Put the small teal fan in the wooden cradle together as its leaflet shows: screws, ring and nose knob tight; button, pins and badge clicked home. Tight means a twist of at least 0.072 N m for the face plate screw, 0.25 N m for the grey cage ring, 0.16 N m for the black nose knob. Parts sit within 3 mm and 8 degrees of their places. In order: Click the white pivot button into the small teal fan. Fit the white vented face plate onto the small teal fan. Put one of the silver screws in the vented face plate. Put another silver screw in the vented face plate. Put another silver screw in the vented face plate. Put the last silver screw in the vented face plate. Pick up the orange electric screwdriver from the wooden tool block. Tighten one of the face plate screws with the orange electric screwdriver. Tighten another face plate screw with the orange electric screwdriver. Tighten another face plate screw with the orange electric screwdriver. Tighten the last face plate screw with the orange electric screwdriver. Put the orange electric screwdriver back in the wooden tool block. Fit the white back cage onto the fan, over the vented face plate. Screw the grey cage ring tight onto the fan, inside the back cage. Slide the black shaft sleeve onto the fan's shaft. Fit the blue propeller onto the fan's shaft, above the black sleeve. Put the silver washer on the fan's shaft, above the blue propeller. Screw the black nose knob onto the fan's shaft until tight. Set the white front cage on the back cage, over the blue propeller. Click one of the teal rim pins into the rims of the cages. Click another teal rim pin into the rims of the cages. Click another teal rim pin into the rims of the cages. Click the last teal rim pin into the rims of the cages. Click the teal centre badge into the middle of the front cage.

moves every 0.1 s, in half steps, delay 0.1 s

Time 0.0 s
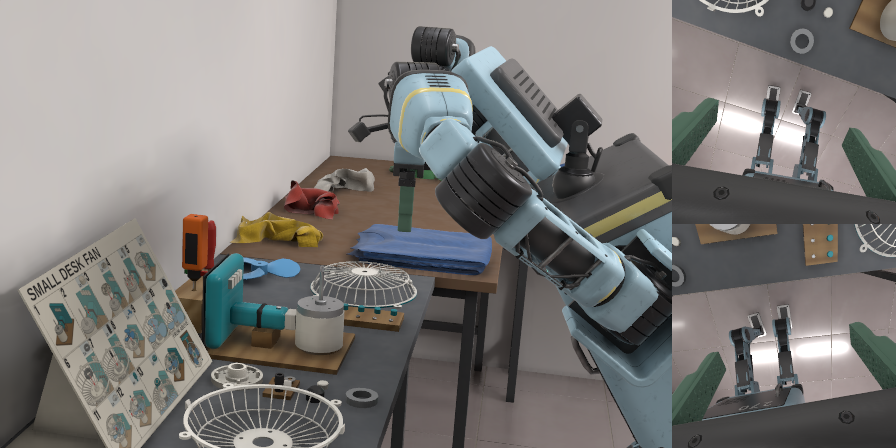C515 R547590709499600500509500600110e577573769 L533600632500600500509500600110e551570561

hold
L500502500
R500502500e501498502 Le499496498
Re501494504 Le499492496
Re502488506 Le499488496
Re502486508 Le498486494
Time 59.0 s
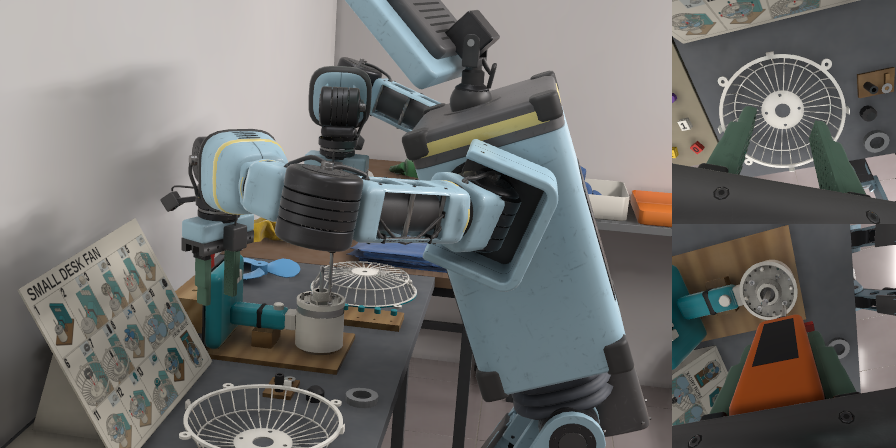C515 R504617687499600500598501481042e512562764 L461628609500600501560500580048e498573541

hold
R500512500
R500524500502500499500
R500528500
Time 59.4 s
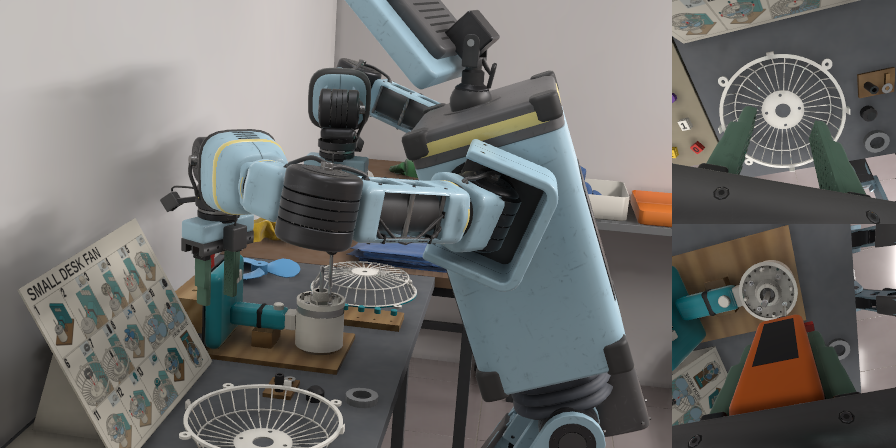C515 R504619687499600501598501481042e512562764 L461628609500600501560500580048e498573541

R500520500
R501514502
R501516502
hold
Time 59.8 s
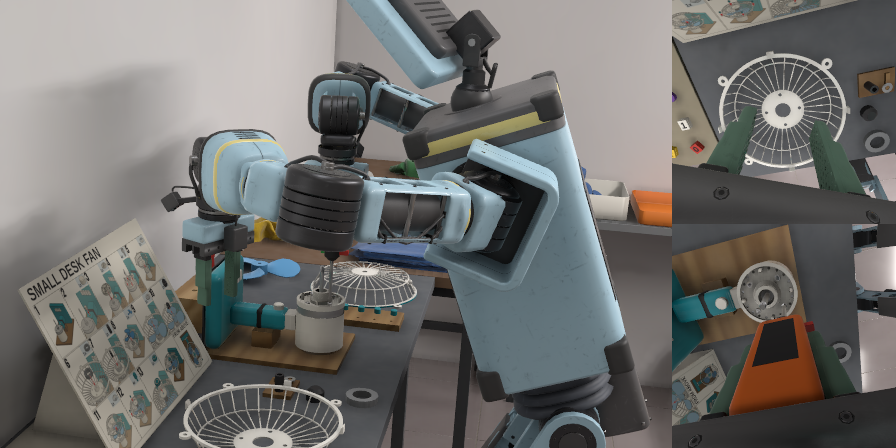C515 R504621687499600501598501481042e511564763 L461628609500600501560500580048e498573541

hold
hold
hold
hold
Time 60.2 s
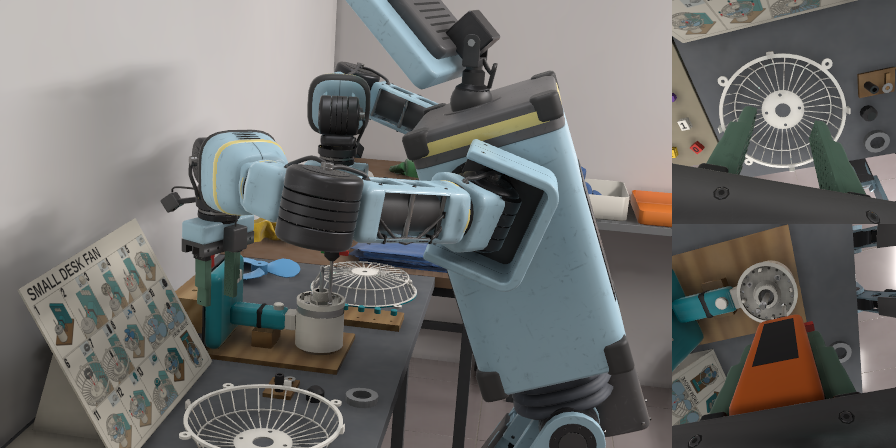C515 R504621687499600501598501481042e511564763 L461628609500600501560500580048e498573541

R499516503
hold
hold
R501516502
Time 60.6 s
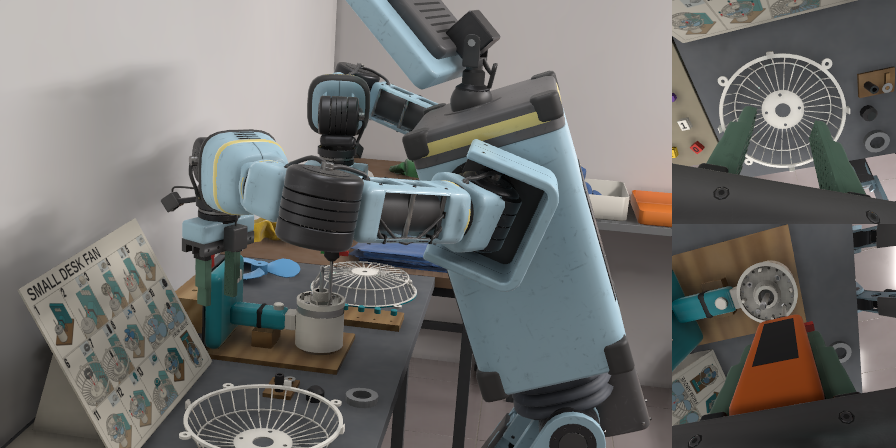C515 R504621687500600501598501481042e511564763 L461628609500600501560500580048e498573541

hold
hold
hold
R499516503
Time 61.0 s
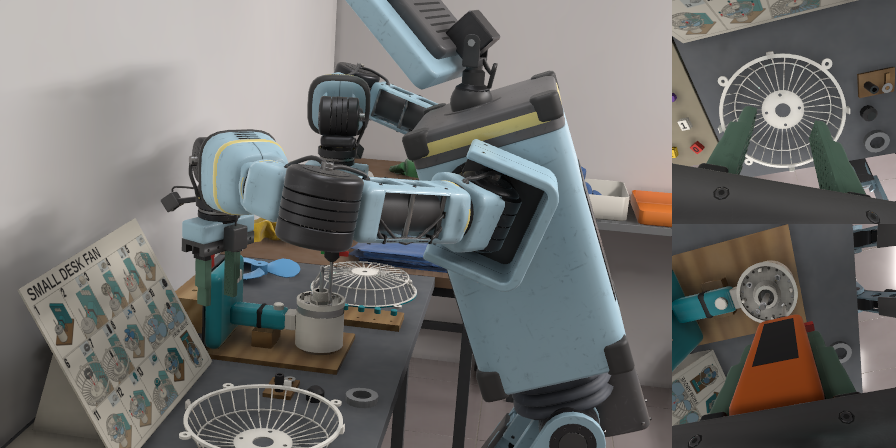C515 R504621687499600501598501481042e511564763 L461628609500600501560500580048e498573541

hold
hold
R501516502
hold
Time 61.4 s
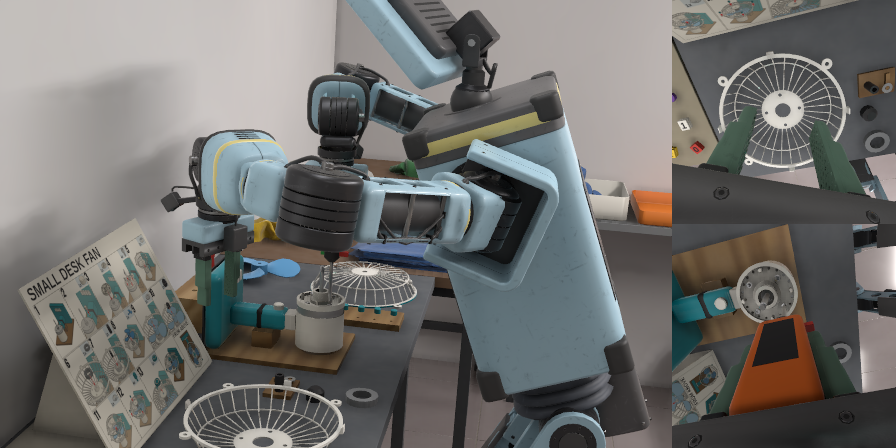C515 R504621687500600501598501481042e511565763 L461628609500600501560500580048e498573541

hold
hold
R499516503
hold
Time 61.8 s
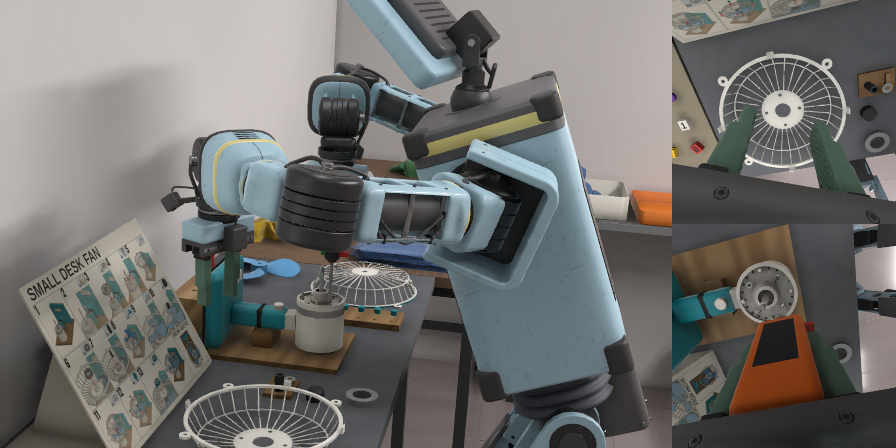C515 R504622687499600501598501481042e511565763 L461628609500600501560500580048e498573541

hold
hold
hold
hold
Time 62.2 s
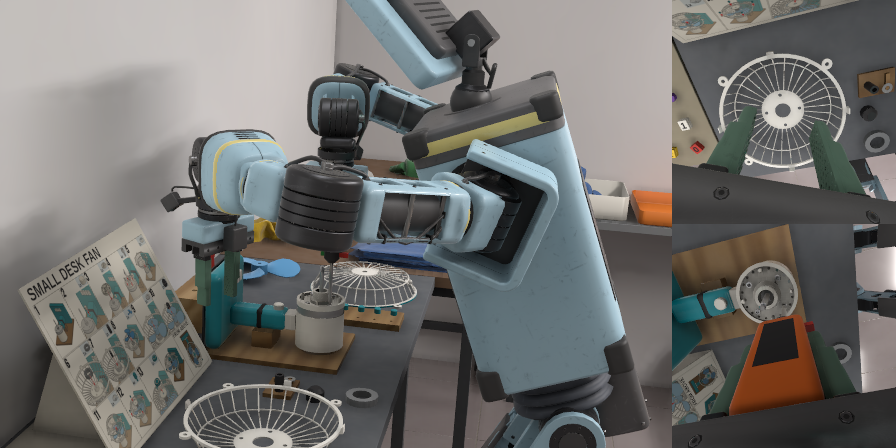C515 R504622687499600501598501481042e511565764 L461628609500600501560500580048e498573541

hold
hold
hold
hold
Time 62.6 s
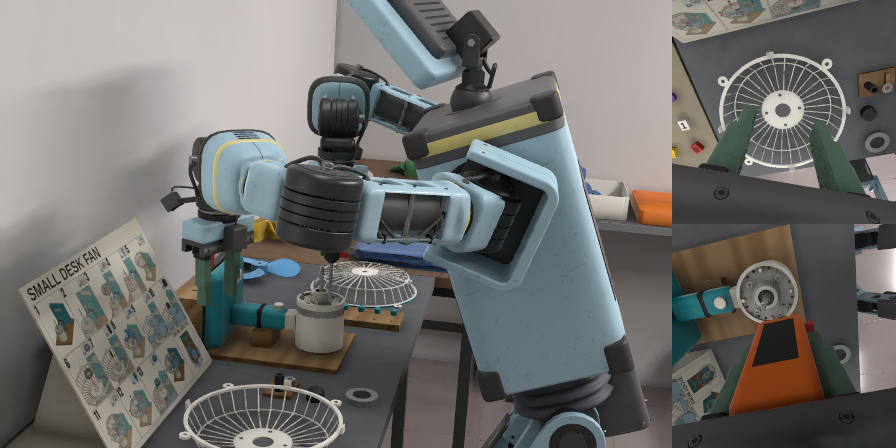C515 R504622687499600501599501483042e511565764 L461628609500600501560500580048e498573541

hold
R501512502
R501504502500502500500
R501496502500498500500
R500482500
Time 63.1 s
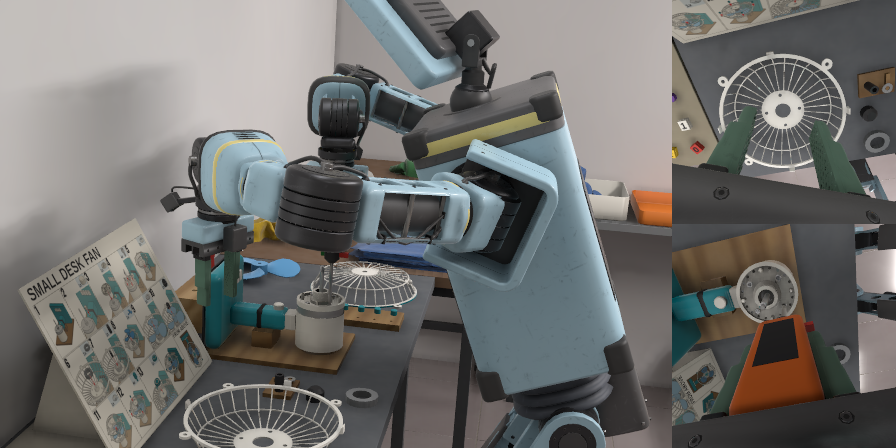C515 R504622687499600501599501483042e511565764 L461628609500600501560499580048e498573541

R501470502
R509470508502504499500
R516480516502506499500
R516490529500504500500
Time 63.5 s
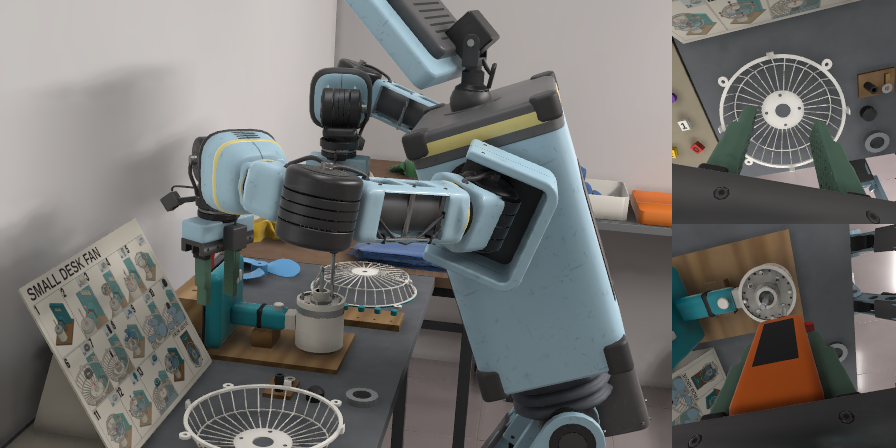C515 R505617688499600501598501482042e512563764 L461628609500600501560500580048e498573541

R513496540e528496539
R503502541
R492504532
R491504518
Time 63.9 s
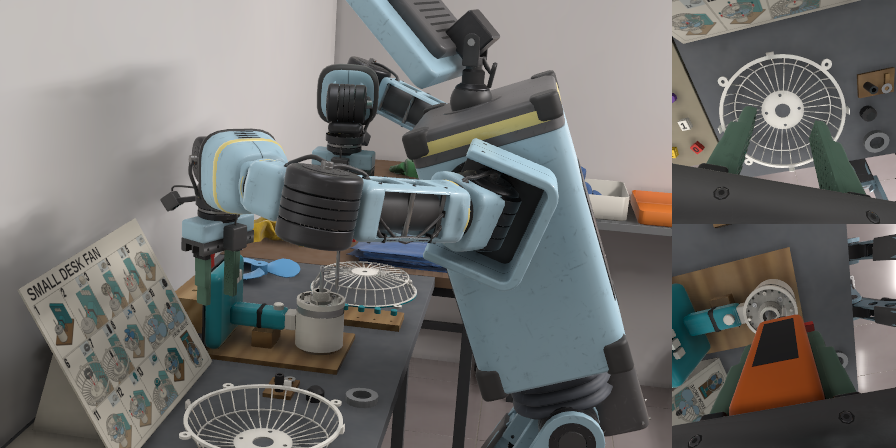C515 R507617696499600501598501481042e517562771 L461628609500600501560500580048e498572541

hold
hold
hold
R500512500
R500524500
